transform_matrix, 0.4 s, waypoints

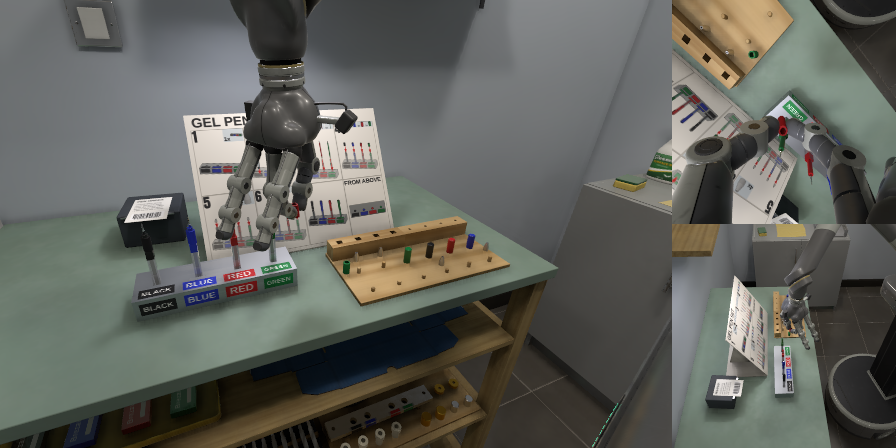R 598 -62 169, 4 -8 -100, -45 89 -9, 4, tips 0 -16 176, 30 125 157, 0 11 179, -30 125 157. Camera 169 194 389, 69 -56 -46, -62 -79 3
matrix: -0.894 -0.446 0.040 0.598 -0.448 0.890 -0.083 -0.062 0.001 -0.092 -0.996 0.169; gripper: 0.004; thumb: 0.000 -0.016 0.176; index: 0.030 0.125 0.157; middle: 0.000 0.011 0.179; ring: -0.030 0.125 0.157

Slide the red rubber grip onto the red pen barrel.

matrix: -0.873 -0.483 0.067 0.651 -0.488 0.865 -0.118 0.007 -0.001 -0.136 -0.991 0.192; gripper: 0.000; thumb: 0.000 -0.009 0.173; middle: 0.000 -0.002 0.174
